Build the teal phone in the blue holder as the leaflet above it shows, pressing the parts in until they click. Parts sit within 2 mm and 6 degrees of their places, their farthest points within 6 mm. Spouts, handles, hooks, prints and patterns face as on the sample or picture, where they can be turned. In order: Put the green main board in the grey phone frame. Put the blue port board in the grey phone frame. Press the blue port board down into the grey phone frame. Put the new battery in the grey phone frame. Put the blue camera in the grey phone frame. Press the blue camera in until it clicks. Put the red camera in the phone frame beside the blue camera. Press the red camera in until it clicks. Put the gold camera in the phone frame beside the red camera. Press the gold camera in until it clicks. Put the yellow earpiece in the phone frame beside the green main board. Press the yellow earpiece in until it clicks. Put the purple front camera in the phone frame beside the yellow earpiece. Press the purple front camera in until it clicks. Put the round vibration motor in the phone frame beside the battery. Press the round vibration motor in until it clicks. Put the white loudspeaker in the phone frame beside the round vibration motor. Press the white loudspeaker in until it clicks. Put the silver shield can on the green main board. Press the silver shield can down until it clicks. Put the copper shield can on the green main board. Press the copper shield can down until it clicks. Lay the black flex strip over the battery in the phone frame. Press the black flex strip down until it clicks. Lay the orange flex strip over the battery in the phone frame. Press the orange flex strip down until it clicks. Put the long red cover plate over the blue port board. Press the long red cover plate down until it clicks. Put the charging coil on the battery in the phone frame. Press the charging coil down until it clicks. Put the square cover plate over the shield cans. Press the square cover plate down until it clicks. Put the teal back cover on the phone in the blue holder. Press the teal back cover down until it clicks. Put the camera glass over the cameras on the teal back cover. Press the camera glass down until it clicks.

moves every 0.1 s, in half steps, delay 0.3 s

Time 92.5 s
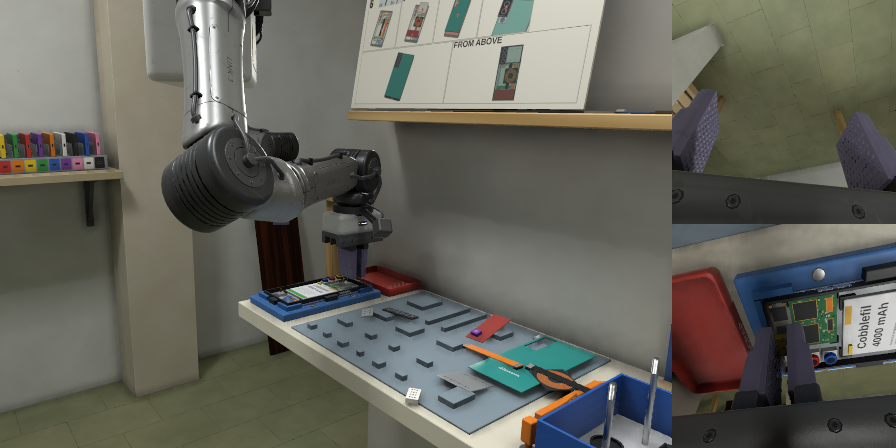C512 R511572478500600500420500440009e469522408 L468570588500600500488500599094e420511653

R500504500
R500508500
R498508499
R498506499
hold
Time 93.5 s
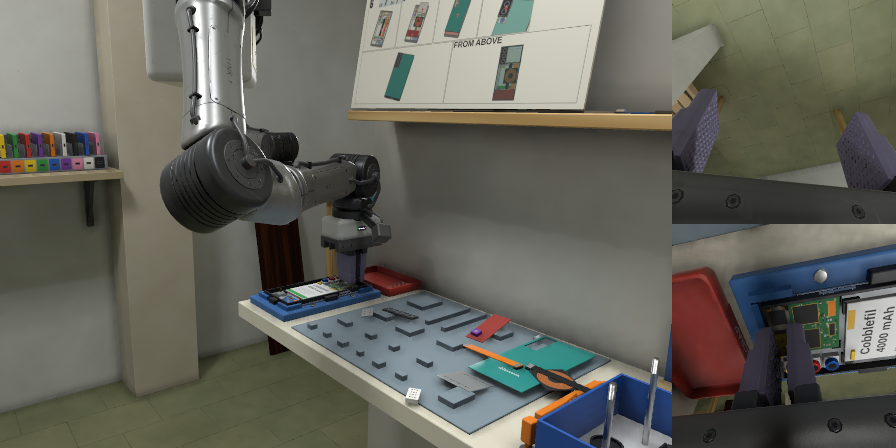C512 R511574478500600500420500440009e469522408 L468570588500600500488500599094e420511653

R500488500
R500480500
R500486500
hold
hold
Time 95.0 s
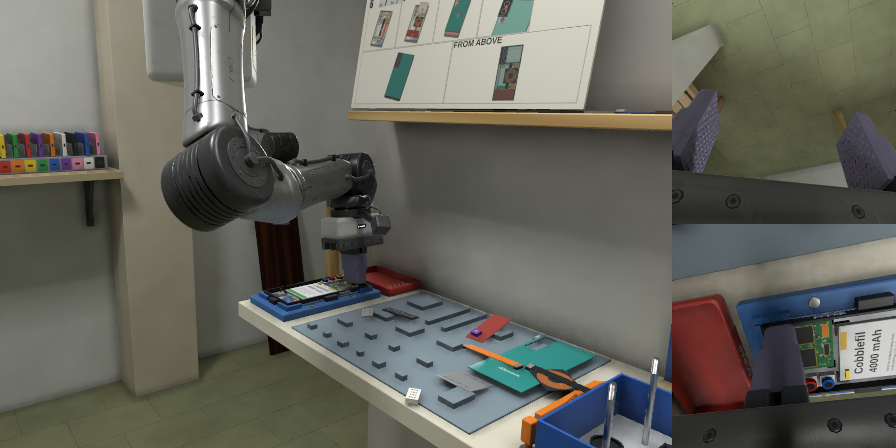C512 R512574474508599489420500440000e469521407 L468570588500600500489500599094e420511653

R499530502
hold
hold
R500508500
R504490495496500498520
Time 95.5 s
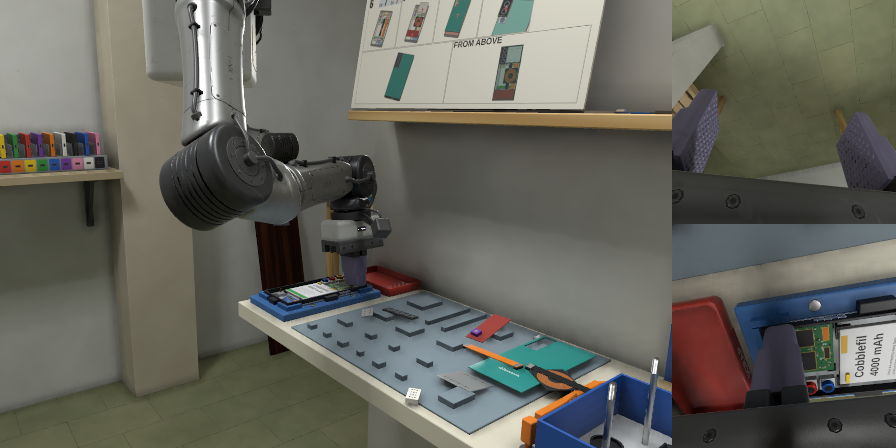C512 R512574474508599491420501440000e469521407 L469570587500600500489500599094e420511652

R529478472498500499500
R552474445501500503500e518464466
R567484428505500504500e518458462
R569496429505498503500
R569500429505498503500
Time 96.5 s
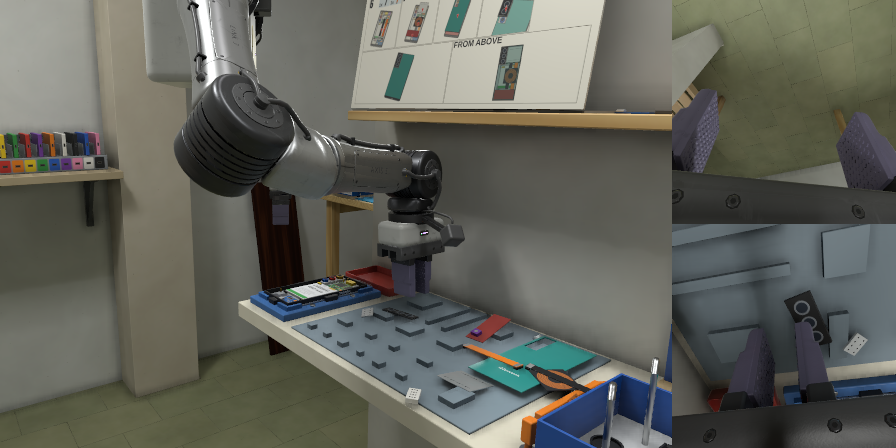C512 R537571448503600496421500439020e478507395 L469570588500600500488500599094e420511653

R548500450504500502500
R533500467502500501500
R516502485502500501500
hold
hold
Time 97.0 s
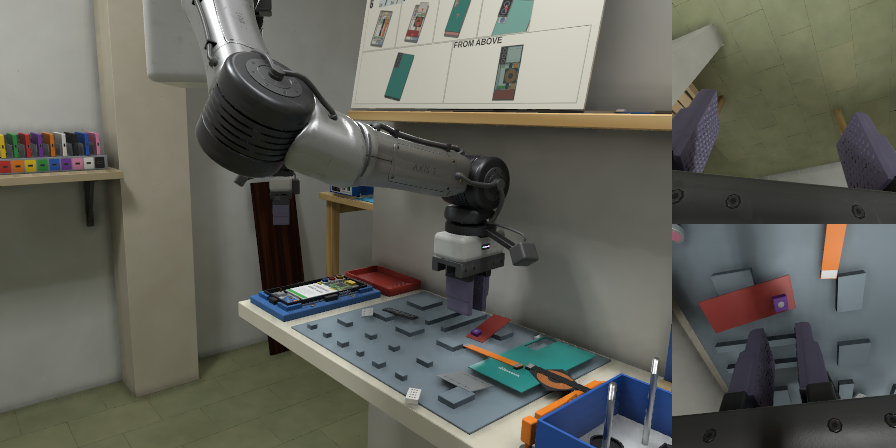C512 R552570432501600500422501438020e483502394 L469570588500600500489500599094e420511653

hold
hold
R504500491
R509500482
R512500479
R510500483500502500500
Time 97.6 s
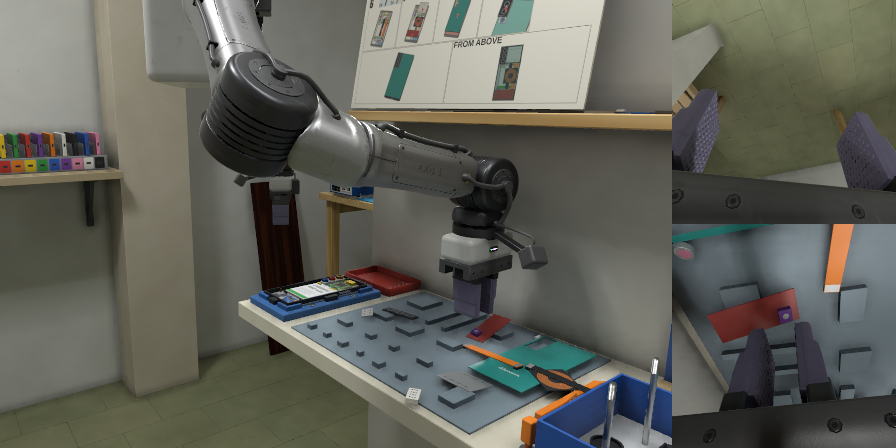C512 R553571431500600500422501438020e483502394 L468570588500600500488500599094e420511653

R506500492
hold
hold
R494504508507502490500
R490504517516502479500
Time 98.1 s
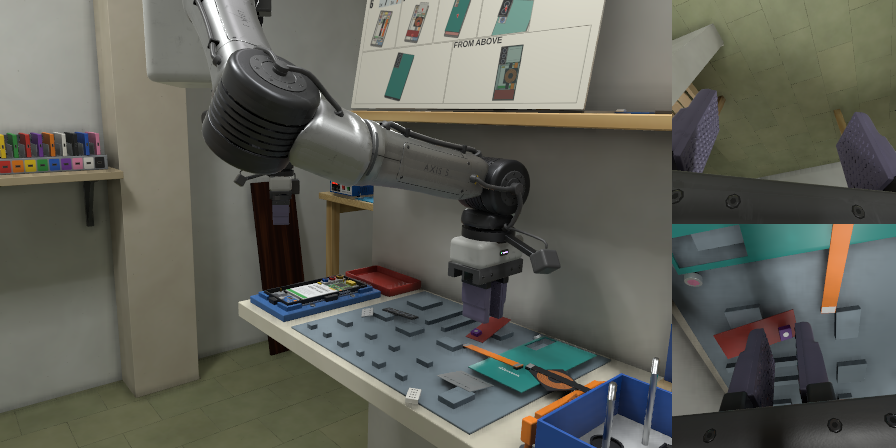C512 R555571428500600501421501439020e484502394 L468570588500600500488500599094e420511653

R485504517519502478500e457494484
R489502515516502479500
R496502509510502487500
hold
hold
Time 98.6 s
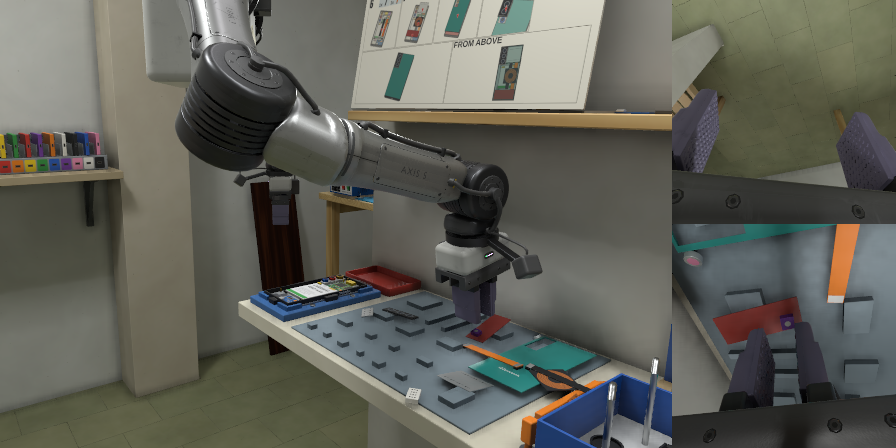C512 R553571431516598513422520441020e476500391 L468570588500600500488500599094e420511653

R500500500
R497502501
R497512501
R497524501
R497526501
R497522501
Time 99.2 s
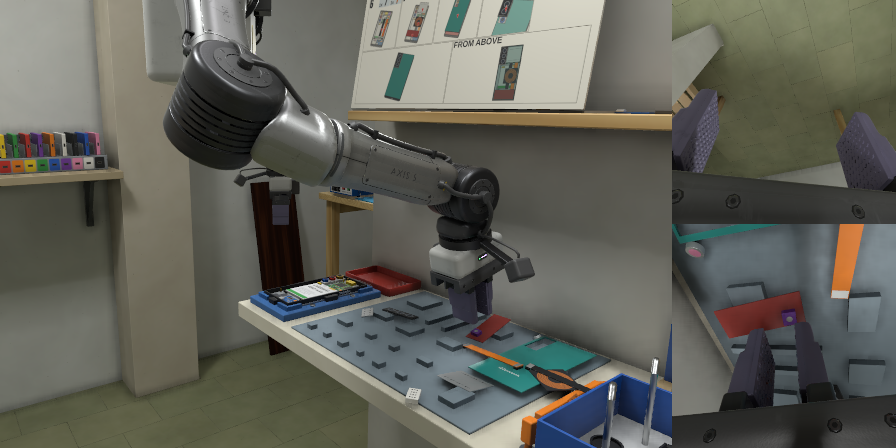C512 R552572431518597514422523442020e475501391 L468570588500600500488500599094e420511653

R500512500501500498500
hold
hold
R500500500500500500497
hold
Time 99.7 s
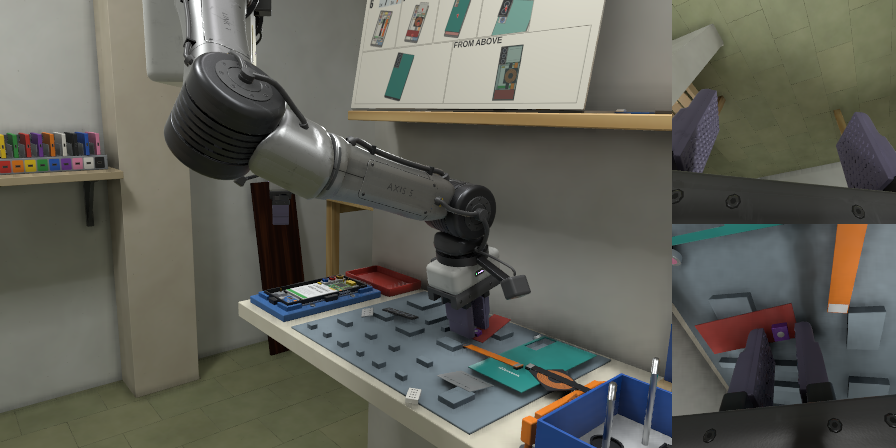C512 R552577432518597515422523442020e475503392 L468570588500600500488500599094e420511653

hold
hold
R500500500500500500497
hold
R500500500500500500497
hold
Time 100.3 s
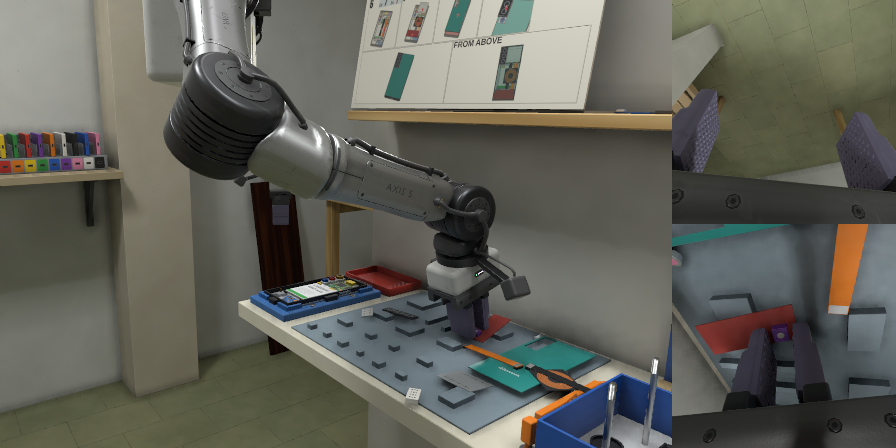C512 R552577432518597515422524442014e475503392 L468570588500600500488500599094e420511653

R500500500500500500497
hold
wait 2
R496478503499500502500
R490460511
R470464537496500503500
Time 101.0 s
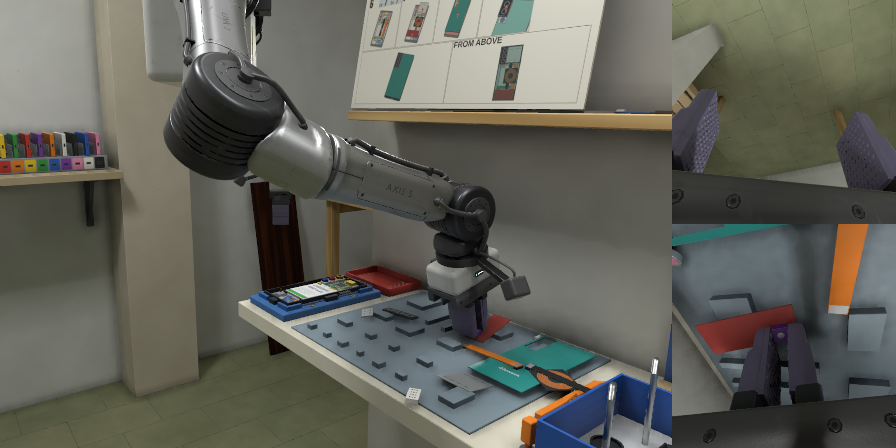C512 R552577432518597515422524442010e475503392 L468570588500600500488500599094e420511653

R443480564494500508500
R429494580493500510500
R427500581493500510500
R429500580493500510500e488540525
R429500580493500510500e489546532
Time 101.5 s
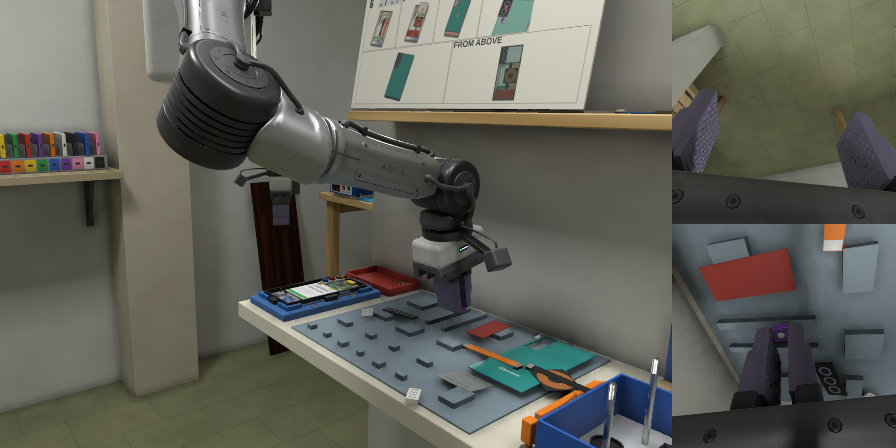C512 R543570442514598511421518442010e473502391 L468570588500600500488500599094e420511653

R429502581493498510500e491548538
R429502580491498509500
R437502572493500510500
R447502561494500508500
R463508542496500505500
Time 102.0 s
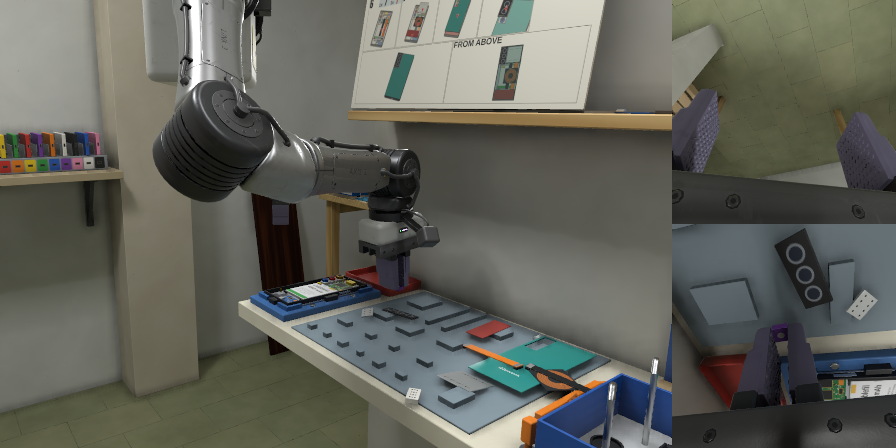C512 R523570464505600504420507440010e470514400 L468570588500600500488500599094e420511653

R477514525498500504500
R489512510
hold
hold
hold
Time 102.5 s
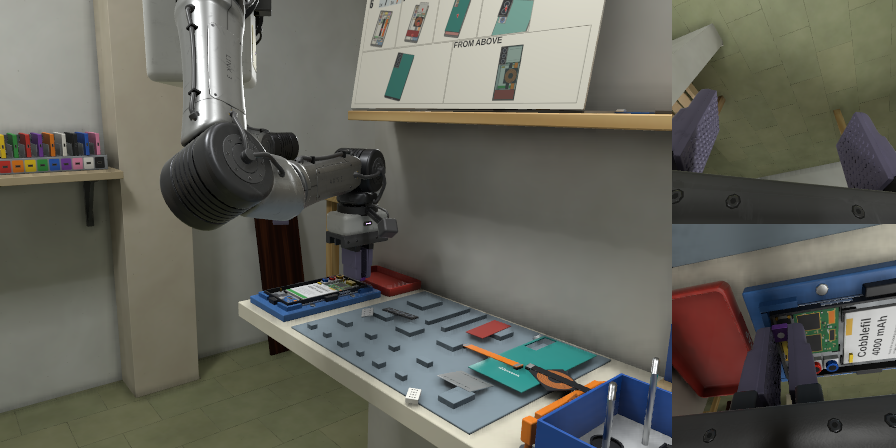C512 R512572476500600500420500440010e469521407 L468570588500600500488500599094e420511653

R500502500504500502500
R499506502507500503500
R497506501
R498506499502500501500
hold
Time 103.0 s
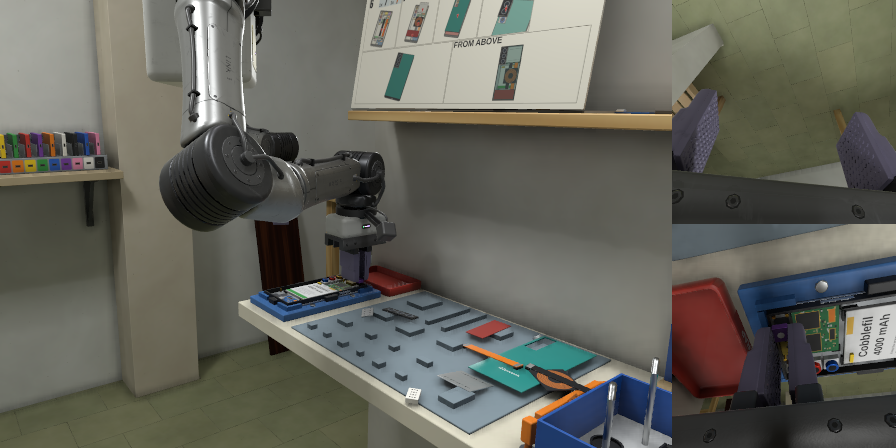C512 R512573477499600503420500440010e469521407 L468570588500600500488500599094e420511653

R500502500500500500504
R502500501
R502498501
R500488500
R500480500
R500484500
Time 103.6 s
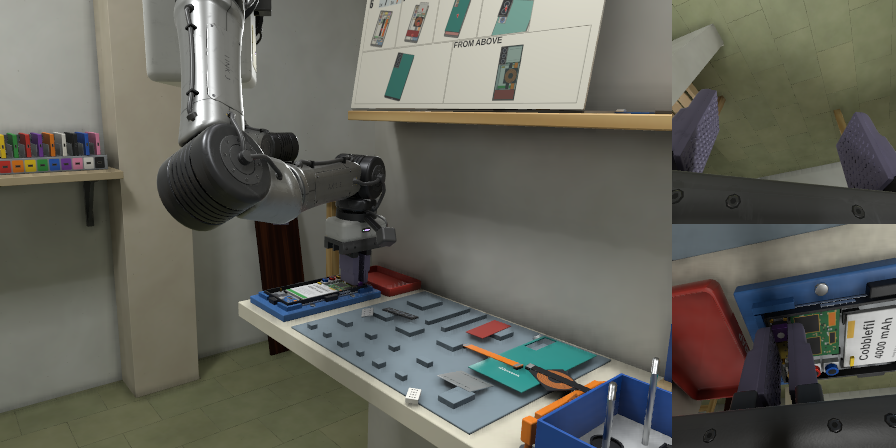C512 R512574477498600503420501440010e468521407 L468570588500600500488500599094e420511653

R500494500
hold
hold
hold
hold
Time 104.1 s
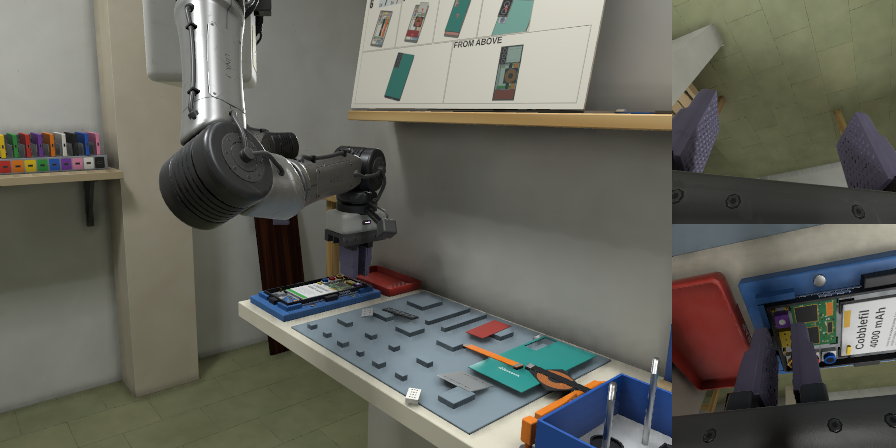C512 R512571477498600503420501440014e469520406 L468570588500600500488500599094e420511653

R490504502509500509486
R482510505517500515500
R488512503
R496514500503498504500
R499518502
R502520501
R496524498
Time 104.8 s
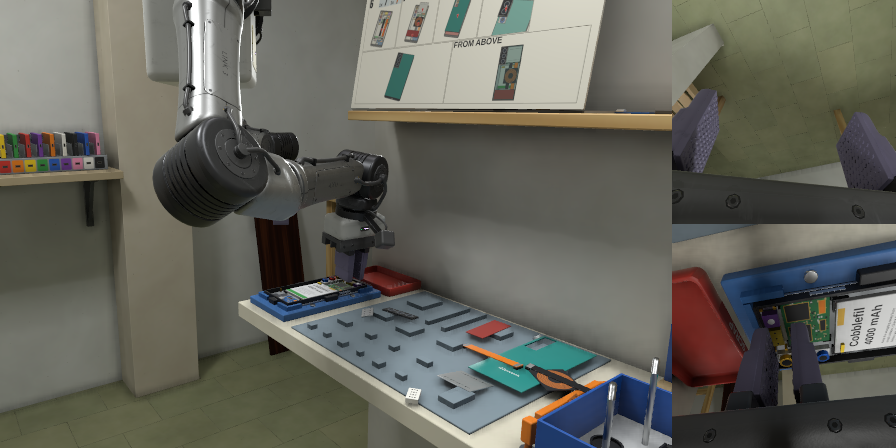C512 R509573477492599511420500440010e468519405 L468570588500600500488500599094e420511653

R496530498
R496532498
hold
hold
R497512496e493504501
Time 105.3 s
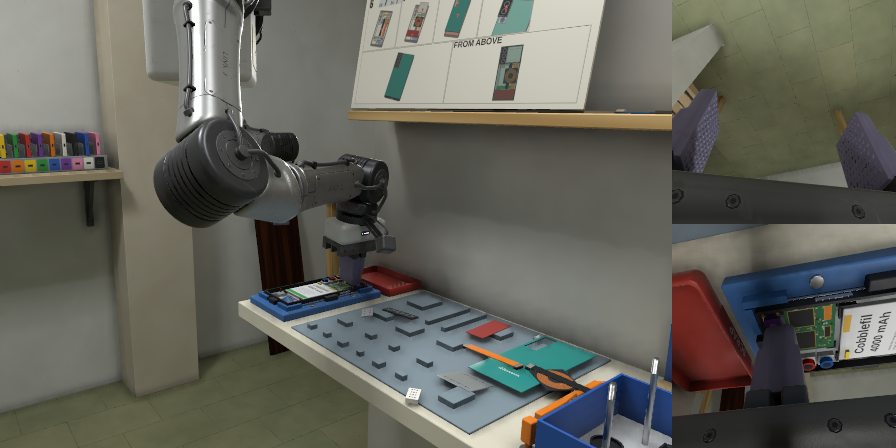C512 R510574477492599511421500439000e468519405 L469570587500600500489500599094e420511652

R503492493503500504500
R527480475511496501500
R555474453518490495500
R573482444521486492500
R578494442521486492500
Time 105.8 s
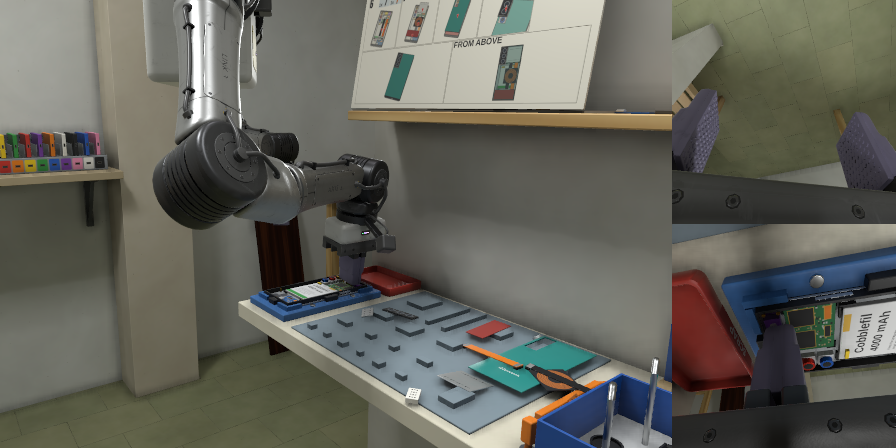C512 R511573477491599512421501439000e468518403 L468570588500600500488500599094e420511653

R578500442521486492500
R576498441522486491500e513472482
R577498439523486489500e512480488
R576500441523486489500e518488495
R578500442521486488500e522496501
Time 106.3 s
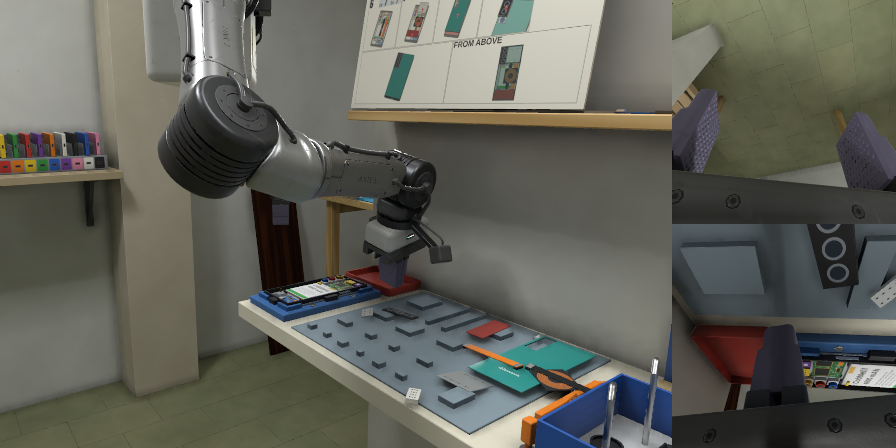C512 R531570461495595530430519431000e473506394 L468570588500600500488500599094e420511653

R579498440521486488500e524504509
R576498441521486488500
R576500443522486486500
R575500444520488485500
R569498448518490486500
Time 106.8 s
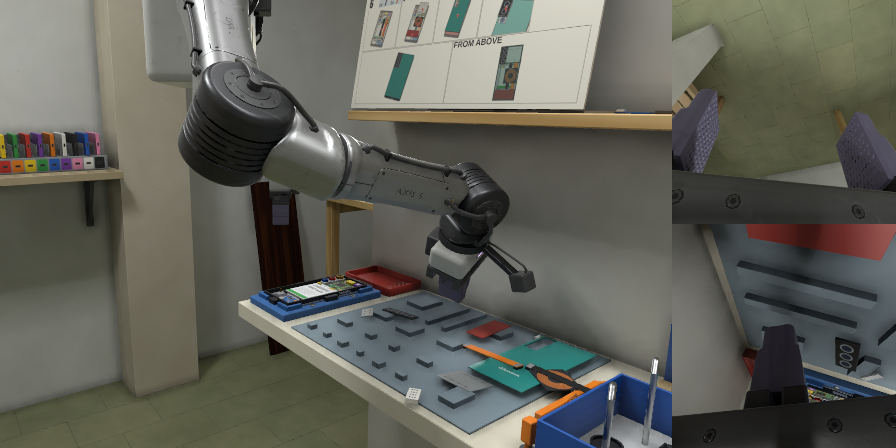C512 R552570444500587550442541429000e480506396 L468570588500600500488500599094e420511653

R553498458513492491500
R535500472508494493500
R517502488
hold
R498502499500500500500
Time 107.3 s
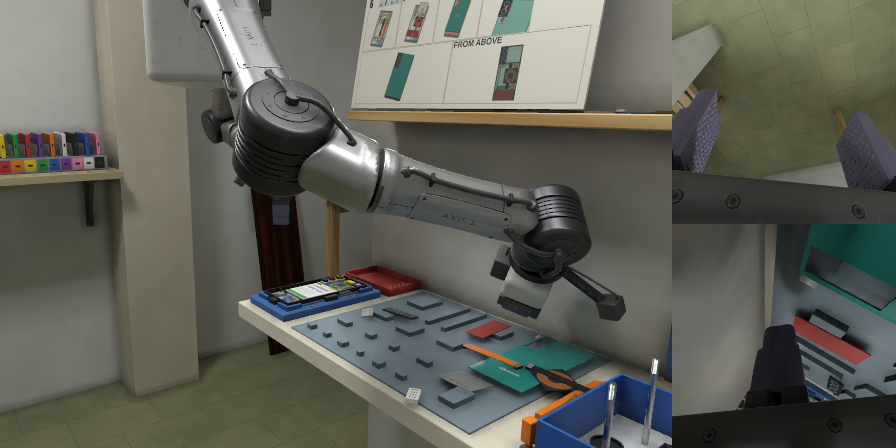C512 R570569431503577564454558433000e491509403 L469570588500600500489500599094e420511653

hold
R500500500
R502502501
R507516503
R511528505
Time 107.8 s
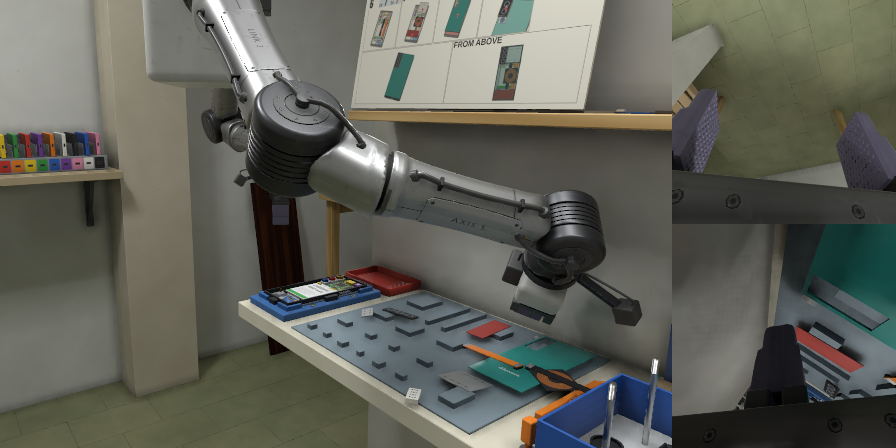C512 R571569430504576565456560433000e492509403 L468570588500600500488500599094e420511653

R508528506
R504520502
R493514497
R485510495
R478508494
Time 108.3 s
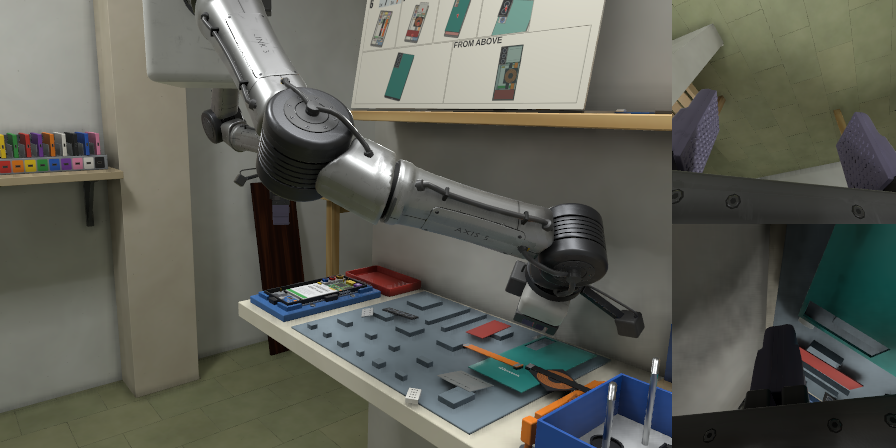C512 R573574431504576565456560433000e495511407 L469570588500600500488500599094e420511653

R472508494
R468510494498500504500
R465512495
R461514493
R461516493
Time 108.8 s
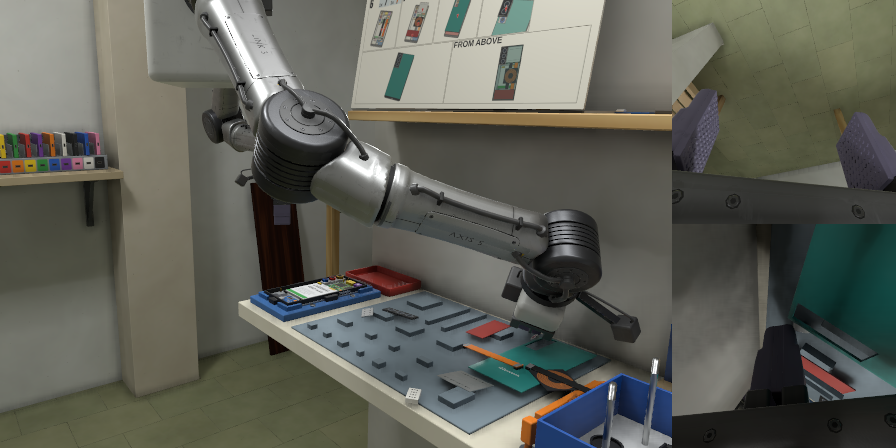C512 R571574430505576565457561433000e491511405 L469570588500600500488500599094e420511653

R468516494
R484502497
R490500498
R494498499
R496488498
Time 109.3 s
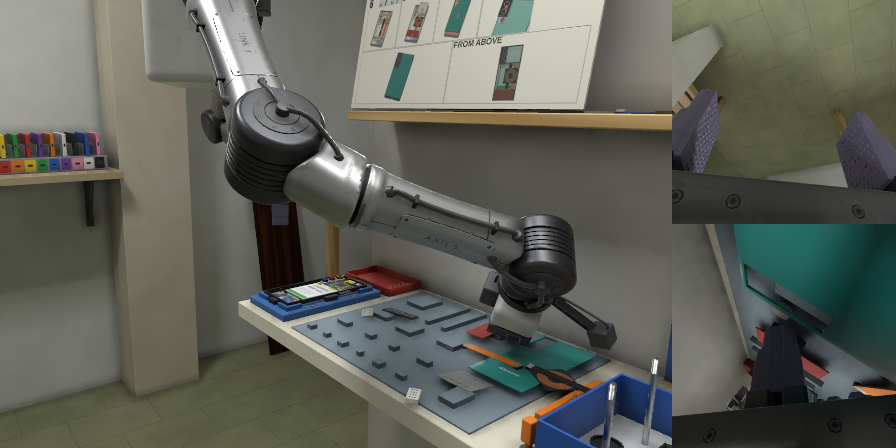C512 R563576428504576565456559433000e485511401 L468570588500600500489500599094e420511653

R500476500
R502472501
R500476500
R500486500
R500494500
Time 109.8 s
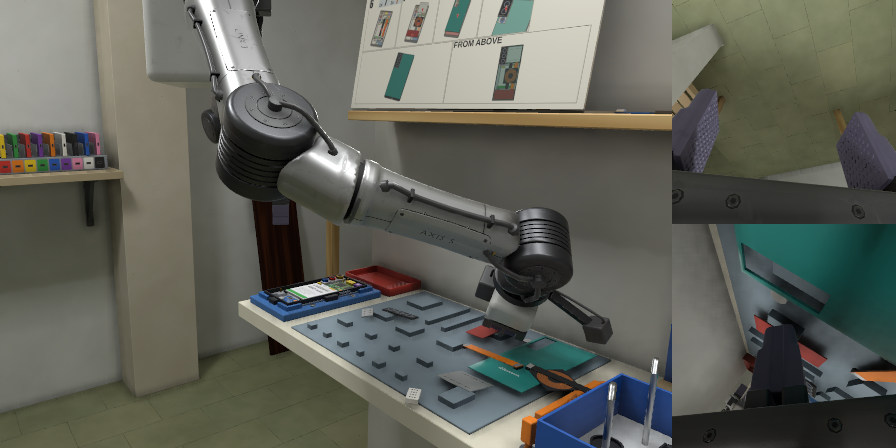C512 R562573428504576564455559433000e484509399 L468570588500600500489500599094e420511653

hold
hold
R503504499486506496519
R508506497472512494500
R510506493457516489500
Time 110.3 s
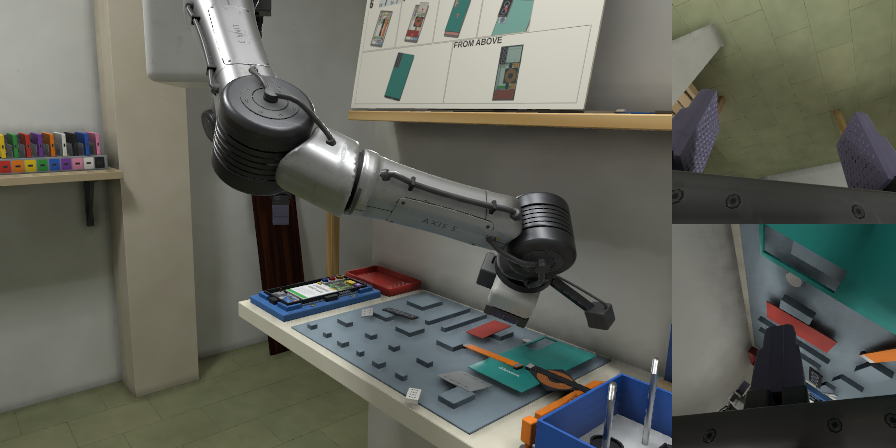C512 R562570428504576565455559433000e483508398 L468570588500600500488500599094e420511653

R515506492445522485500
R516504490440524481500
R516504490442526477500
R516502490442526473500
R517500492443526471500
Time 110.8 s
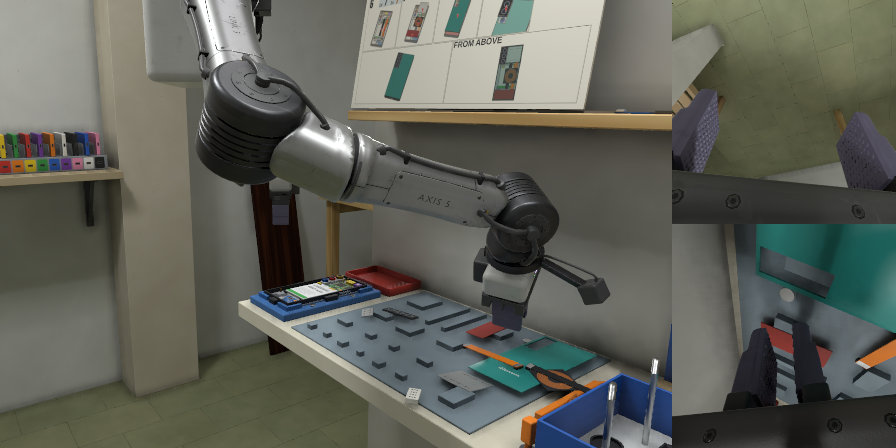C512 R565571426519593531449537422019e480503394 L468570588500600500488500599094e420511653

R518498491444526469500
R518496491443526467500
R516494490445526467500
R513494491449522467500
R510494493460516472500
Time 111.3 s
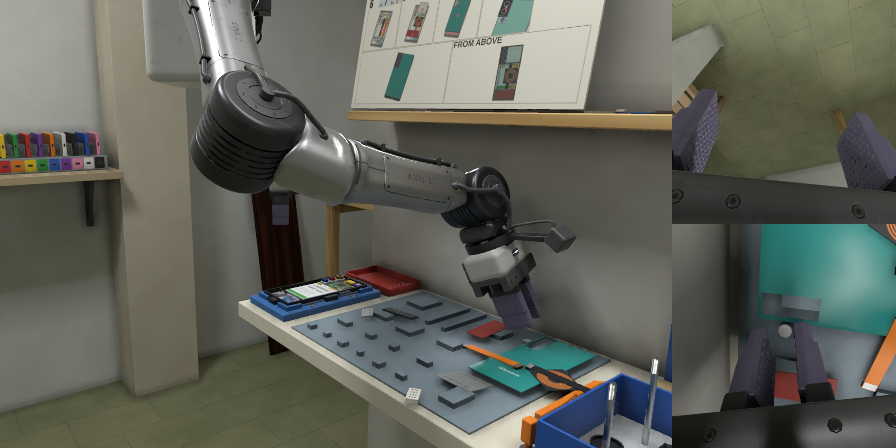C512 R570571424544586474436510424019e480511400 L468570588500600500488500599094e420511653

R506494496472510480500
R504496497485506489500
hold
hold
hold
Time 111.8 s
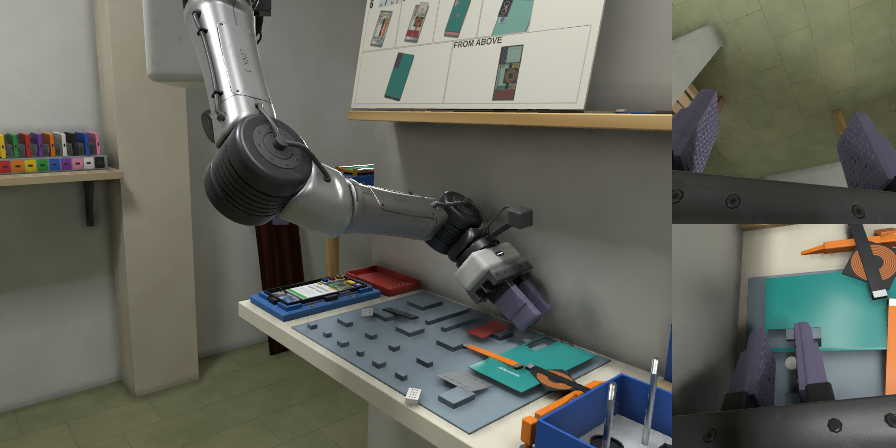C512 R572570423555557439426500433019e481519409 L468570588500600500488500599094e420511653

hold
R498512499498502499500
R496522498496502498500
R498524499496502498500
R500522500
R502512501
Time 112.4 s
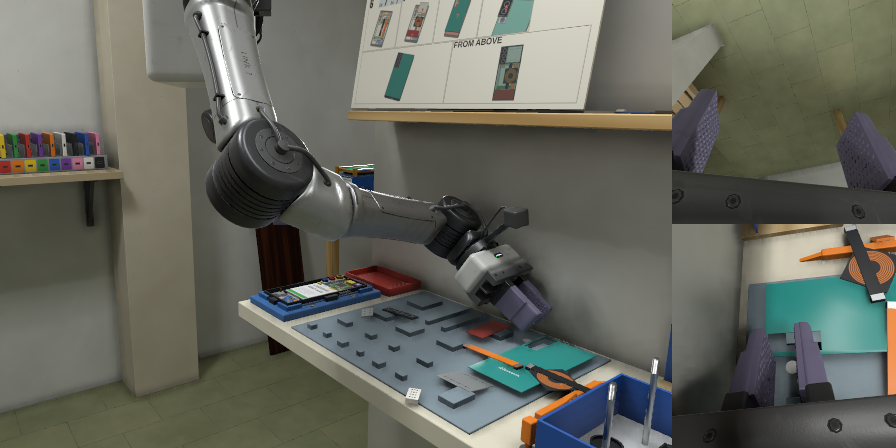C512 R572571422555555437425500434019e481521410 L469570588500600500488500599094e420511653

R500504500
hold
R500500500500500500497
R500500500
hold
hold
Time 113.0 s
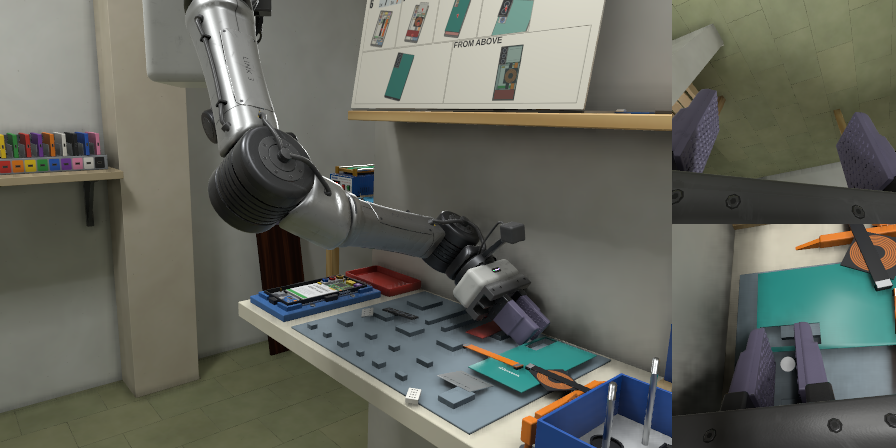C512 R572575422555554436425500434019e481522412 L468570588500600500488500599094e420511653

R500500500500500500497
hold
R500500500500500500497
hold
R500500500500500500497
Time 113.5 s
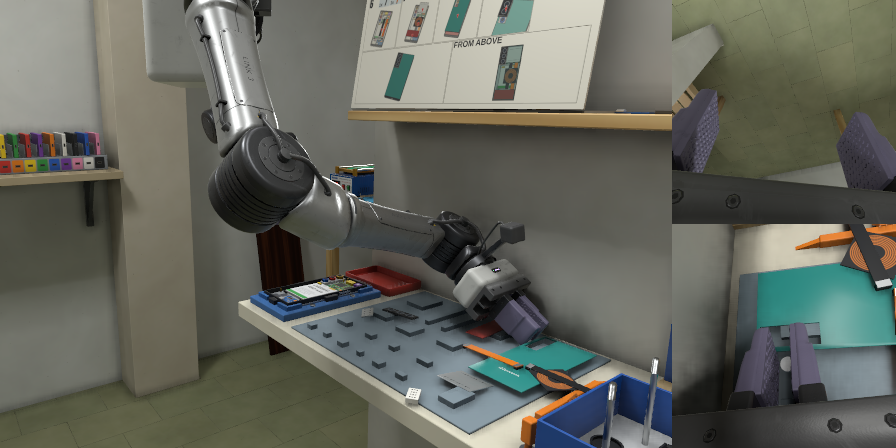C512 R572575422555554436425500434013e481522412 L468570588500600500488500599094e420511653

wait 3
R496482498507502499500
R490466498515508496500
R475472493532520493500
R461490493552530489500e455498483
R455502492559538488500
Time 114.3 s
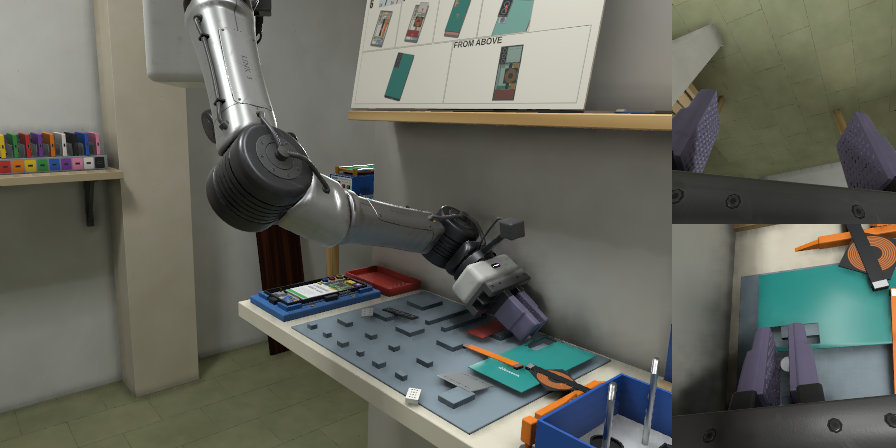C512 R571571422554556438423504437011e480520410 L468570588500600500488500599094e420511653

R453506491560542490500
R456504490556546493500
R456504490555550495500
R454504494554552499500
R452504495552552502500
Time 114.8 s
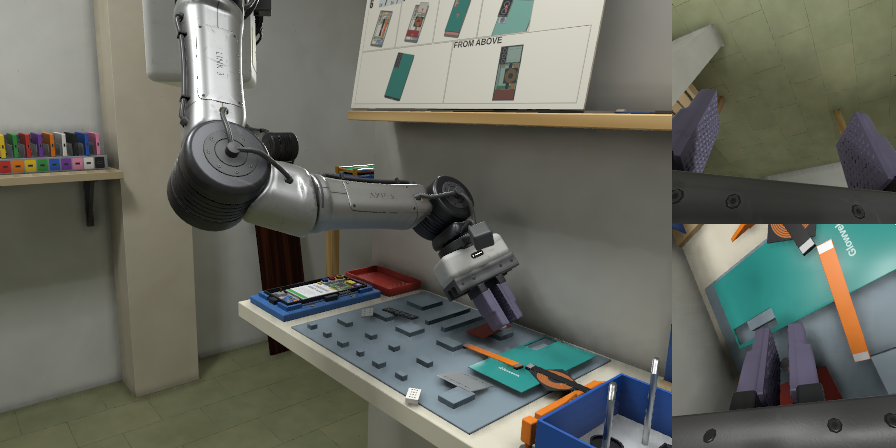C512 R559570420541580457409536479011e467520406 L468570588500600500488500599094e420511653

R452504493548554505500
R455502492545556508500e465520523
R454502494542556513500e471522528
R456504495541554517500
R462504496533548515500
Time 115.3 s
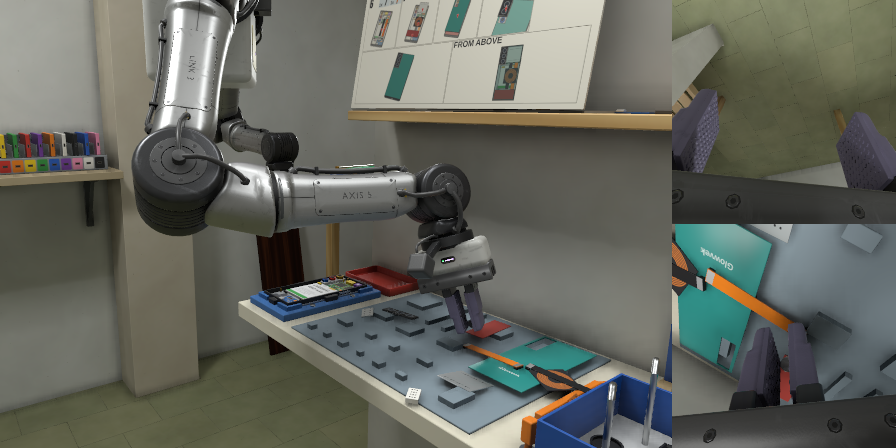C512 R547571418524596484415528544011e456524409 L468570588500600500488500599094e420511653

R469508494524540514500
R479520497515526509500
R489528499508512506500
R496520500503504504500
hold
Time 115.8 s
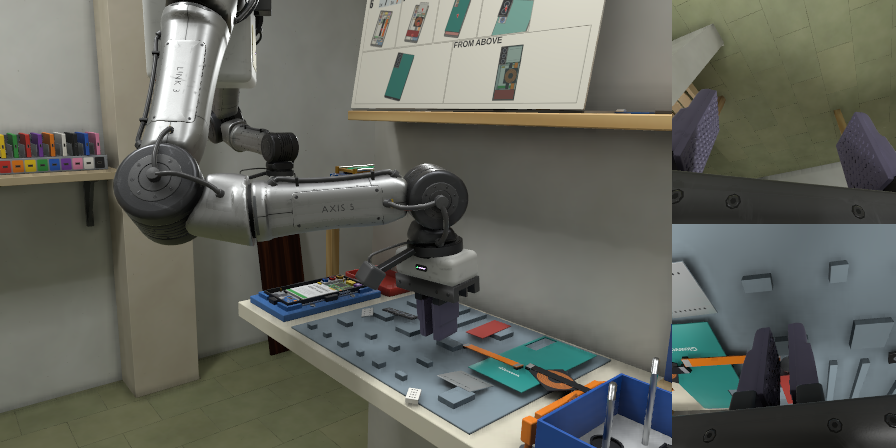C512 R537574417509599505438501579011e451528415 L468570588500600500488500599094e420511653

hold
hold
R500506500
R500510500499500497500
R500510500
R498508499
